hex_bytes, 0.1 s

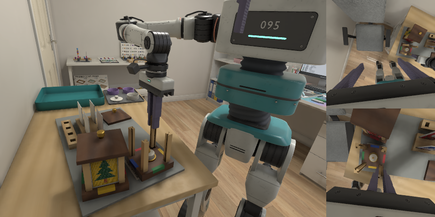R -12 296 539, 0 100 0, -58 0 81, 15. L 187 -15 295, 0 100 0, -82 0 57, 128. Base. Camera 428, 3 40 91, 100 -7 0

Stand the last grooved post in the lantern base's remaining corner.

7F9803817800800800FFF800800800800800800000800800800
